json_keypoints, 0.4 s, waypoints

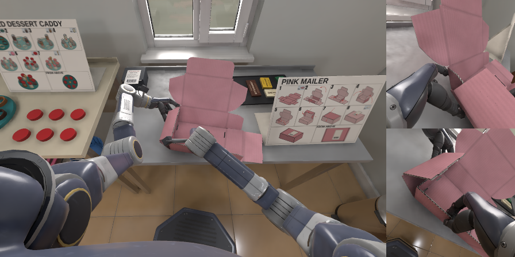R 408 63 813, -9 -1 -100, 98 16 -9, 0, tips 16 33 125, 22 45 123, 6 44 119, -10 43 56, -22 42 51. L 557 185 805, -40 -70 -60, -91 40 14, 96, tips 16 12 123, 23 -94 127, 6 -106 126, -10 -41 66, -21 -39 59. Base. Head 10 57. Camera 100 14 1428, 54 10 -83, 18 -98 0
{"right": {"points": [419.3, 64.6, 932.8, 398.2, 61.8, 814.3, 417.9, 65.0, 812.4], "thumb": [16.5, 32.8, 125.0], "index": [22.2, 45.0, 123.3], "middle": [5.7, 43.9, 119.3], "ring": [-9.9, 43.0, 55.6], "little": [-21.9, 41.9, 50.8]}, "left": {"points": [605.3, 268.8, 876.6, 504.6, 208.4, 813.6, 609.6, 162.1, 796.8], "thumb": [16.4, 12.4, 123.0], "index": [23.4, -93.6, 127.1], "middle": [6.1, -105.8, 125.8], "ring": [-9.7, -40.5, 65.9], "little": [-21.5, -39.3, 59.2]}, "base": [0.0, 0.0, 0.000], "head": [0.182, 0.986]}

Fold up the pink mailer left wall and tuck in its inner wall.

{"right": {"points": [419.7, 64.8, 920.2, 397.6, 60.7, 801.9, 417.3, 63.9, 799.8], "thumb": [20.4, 75.4, 103.7], "index": [17.6, 31.1, 115.7], "middle": [4.6, 36.6, 114.8], "ring": [-10.0, 43.3, 55.4], "little": [-21.6, 41.9, 51.0]}, "left": {"points": [575.5, 277.3, 878.2, 482.3, 201.7, 820.3, 591.5, 163.9, 810.1], "thumb": [16.3, 11.3, 123.9], "index": [23.2, -97.1, 126.0], "middle": [6.5, -105.7, 125.8], "ring": [-9.8, -40.6, 65.2], "little": [-21.3, -39.3, 59.3]}}
